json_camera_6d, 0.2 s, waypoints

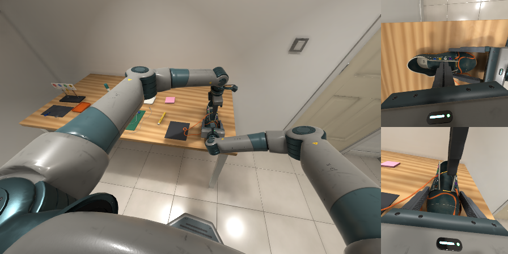R 142 -35 849, 11 -50 86, 99 9 -7, 97. L 153 -96 807, 8 52 85, 2 85 -52, 2. Camera 650, 0 -66 -75
{"right": {"position": [0.142, -0.035, 0.849], "rotation": [0.037, -0.860, -0.509, 0.994, 0.086, -0.073], "gripper": 0.097}, "left": {"position": [0.153, -0.096, 0.807], "rotation": [0.996, -0.058, -0.061, 0.018, 0.852, -0.524], "gripper": 0.002}}

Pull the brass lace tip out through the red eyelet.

{"right": {"position": [0.141, -0.035, 0.849], "rotation": [0.037, -0.859, -0.510, 0.993, 0.087, -0.074], "gripper": 0.089}, "left": {"position": [0.196, -0.132, 0.791], "rotation": [0.970, -0.123, -0.208, -0.017, 0.824, -0.566], "gripper": 0.000}}
